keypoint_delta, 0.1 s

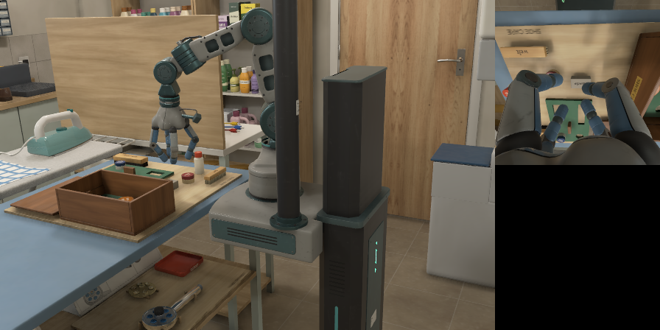R -249 465 1545, -5 100 7, -96 -3 -27, 51, tips 0 -48 157, 24 0 158, 0 22 158, -39 0 158. Base. Camera 584, -1 31 95, 100 4 0

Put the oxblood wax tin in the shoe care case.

R528518533496500503505501505t500499501i500500500m500500500r500500500
